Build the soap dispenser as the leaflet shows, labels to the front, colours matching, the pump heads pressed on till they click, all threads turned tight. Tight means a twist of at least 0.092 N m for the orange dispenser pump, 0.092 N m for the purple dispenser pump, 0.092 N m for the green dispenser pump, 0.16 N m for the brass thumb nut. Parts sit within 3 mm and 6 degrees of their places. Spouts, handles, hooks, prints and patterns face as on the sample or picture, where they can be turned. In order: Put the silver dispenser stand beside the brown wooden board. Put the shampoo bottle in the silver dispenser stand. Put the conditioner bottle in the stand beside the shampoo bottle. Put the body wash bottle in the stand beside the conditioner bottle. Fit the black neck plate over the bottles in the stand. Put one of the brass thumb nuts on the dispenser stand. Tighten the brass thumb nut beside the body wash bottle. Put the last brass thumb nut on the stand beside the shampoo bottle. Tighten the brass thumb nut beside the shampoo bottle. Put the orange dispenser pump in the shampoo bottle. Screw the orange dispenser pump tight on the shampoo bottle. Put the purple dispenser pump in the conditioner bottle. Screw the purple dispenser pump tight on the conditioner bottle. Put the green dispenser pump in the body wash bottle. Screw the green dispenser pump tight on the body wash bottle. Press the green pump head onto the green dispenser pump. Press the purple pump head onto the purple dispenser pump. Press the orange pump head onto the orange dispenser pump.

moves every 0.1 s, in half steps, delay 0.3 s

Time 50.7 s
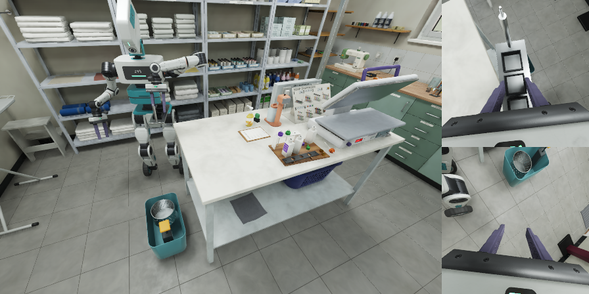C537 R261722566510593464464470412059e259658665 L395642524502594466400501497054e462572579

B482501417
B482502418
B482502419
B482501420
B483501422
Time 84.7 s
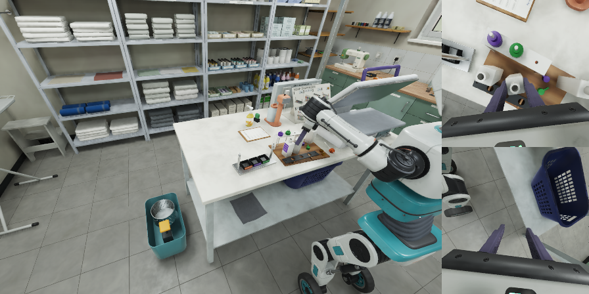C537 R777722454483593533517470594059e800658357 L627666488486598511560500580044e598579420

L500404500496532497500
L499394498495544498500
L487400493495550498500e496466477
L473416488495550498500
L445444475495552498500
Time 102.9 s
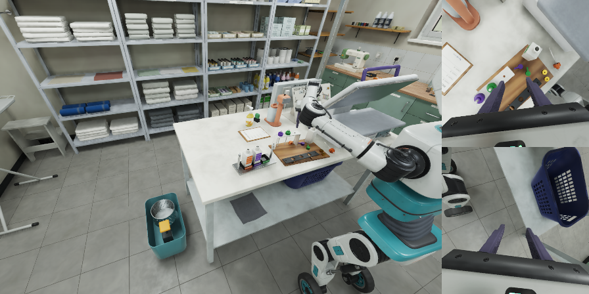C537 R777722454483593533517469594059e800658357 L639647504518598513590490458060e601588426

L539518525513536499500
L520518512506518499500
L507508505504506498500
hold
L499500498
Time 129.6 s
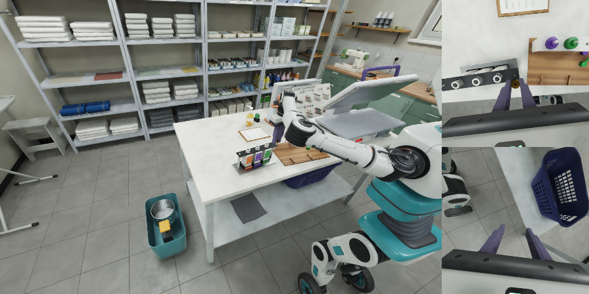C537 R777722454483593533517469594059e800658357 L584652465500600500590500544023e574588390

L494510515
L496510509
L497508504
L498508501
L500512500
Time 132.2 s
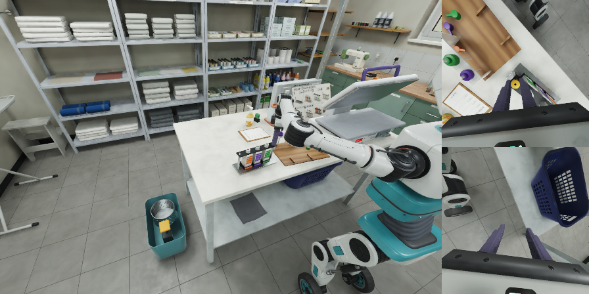C537 R777722454483593533517469594059e800658357 L582658468500600500456500410023e575591394

L502502499500560500500
L500502500500522500500
hold
hold
L502502499500498500511
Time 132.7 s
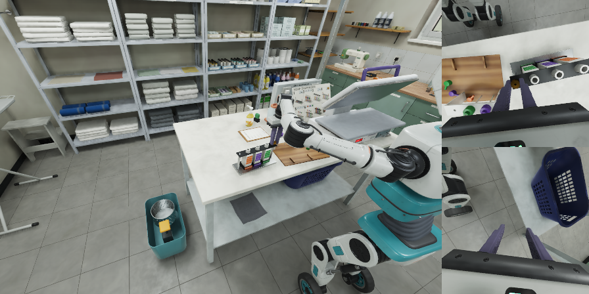C537 R777722454483593533517469594059e800658357 L582658468500600500406500467023e575592393

hold
hold
hold
L498500501500492500500
L498500501500458500500
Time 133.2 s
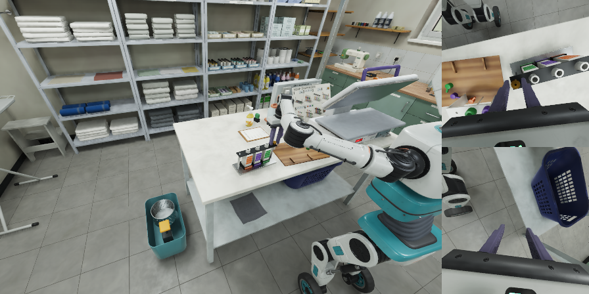C537 R777722454483593533517469594059e800658357 L583658468500600500405500467034e575592393

L500500500500420500500
L500500500500402500500e501496502
L500500500500400500500
L500498500502400499500
L500500500502398499500e500494500
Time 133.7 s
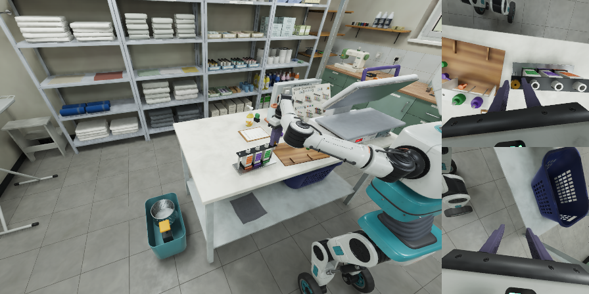C537 R777722454483593533517469594059e800658357 L582658468500600500442500419034e575592394

L500500500500398500500
L501498502500400500500
L500500500500400500500
L499500498500400500500
L500500500500400500500e501492497
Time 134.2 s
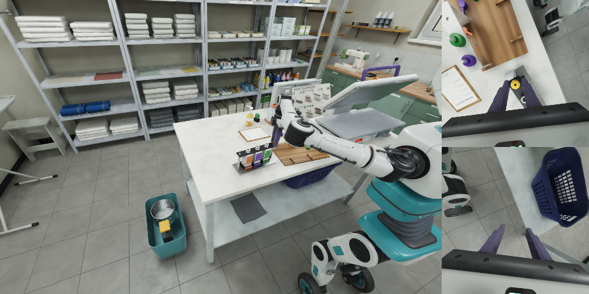C537 R777722454483593533517469594059e800658357 L582658468500600500525500403034e575591393

L500500500500400500500
L500500500500400500500
L500500500502398499500
L500500500502398499500
L500500500500400500500e502490499
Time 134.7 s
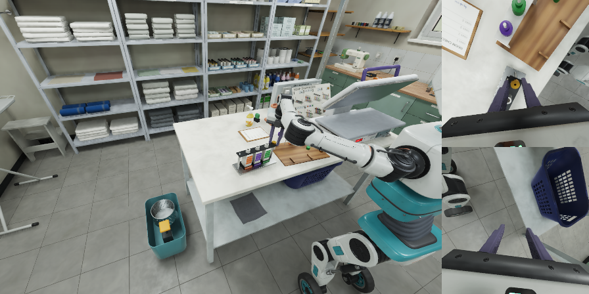C537 R777722454483593533517469594059e800658357 L582658468500600500594500465034e575590394

L501500502500400500500
L500500500500400500500
L499500498500400500500
L500500500500400500500
L500500500500400500500
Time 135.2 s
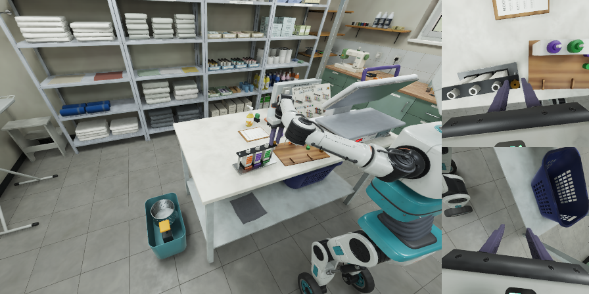C537 R777722454483593533517469594059e800658357 L582658468500600500582500558034e575588393

L500500500500398500500e502490499
L500500500500398500500
L501500502499400498500
L500500500499400498500
L499500498500406500500
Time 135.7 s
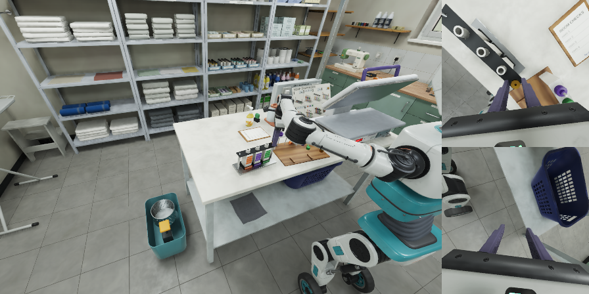C537 R777722454483593533517469594059e800658357 L582658468500600501498499600034e576587393

L499500498500442500500
L500500500
hold
L500500500500500500487
hold
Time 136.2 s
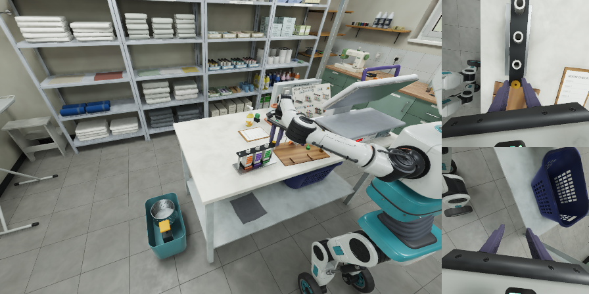C537 R777722454483593533517469594059e800658357 L582658468501600500439500579034e576587393

hold
hold
L500500500500508500500
L500500500500544500500
L500500500500582500500e501498502
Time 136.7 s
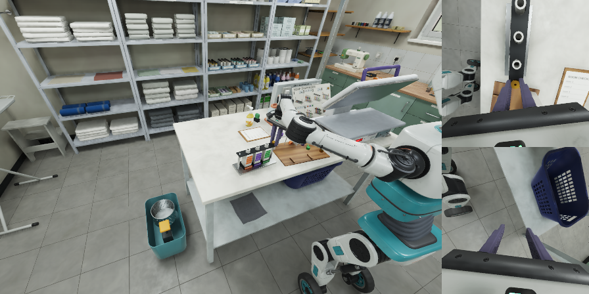C537 R777722454483593533517469594059e800658357 L582658468500600500439500579022e576587393

L500500500500596500500
L500500500501600502500
L500500500501602502500
L500500500500600500500
L500500500500600500500
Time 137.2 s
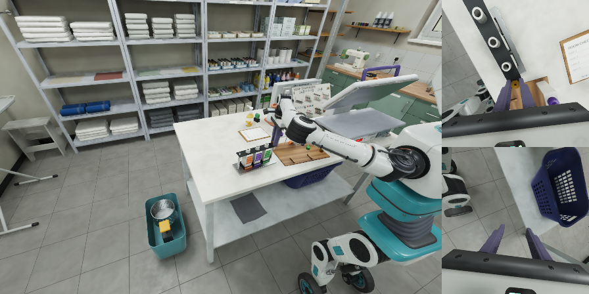C537 R777722454483593533517469594059e800658357 L582658468500600500505500600022e575588393

L500500500500600500500e500500500
L500500500500602500500
L500500500500602500500
L500500500500600500500
L500500500500600500500
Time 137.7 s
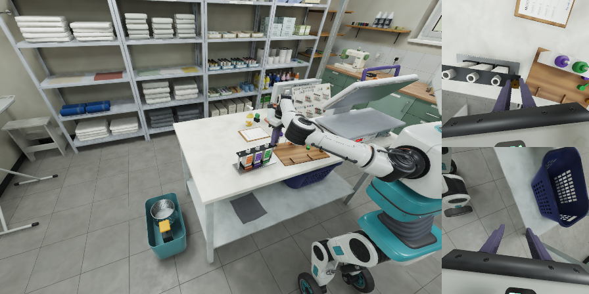C537 R777722454483593533517469594059e800658357 L582658468500600500585500552022e575589393

L500500500500600500500e501496502
L500500500500600500500
L500500500500602500500
L500500500500602500500
L500500500500600500500
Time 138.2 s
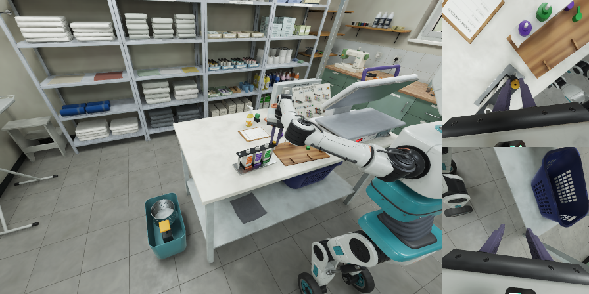C537 R777722454483593533517469594059e800658357 L582658468500600500587500451022e575589393

L500500500500600500500
L500500500500600500500
L500500500500600500500e501496502
L500500500500602500500
L500500500500602500500
